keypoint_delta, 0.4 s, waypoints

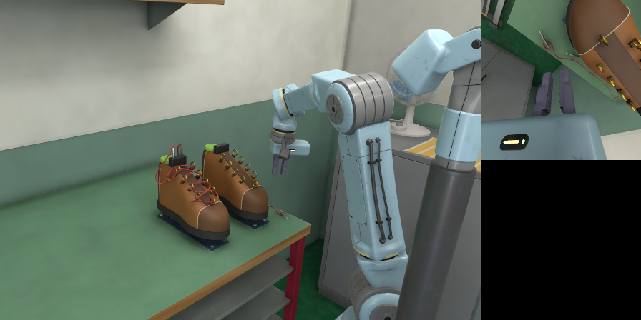R 121 420 1040, -8 100 3, -98 -7 -19, 13. Base. Camera 563, 2 36 93, 100 -5 0

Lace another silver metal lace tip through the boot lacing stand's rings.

R512609512516498497519503488 B500500500
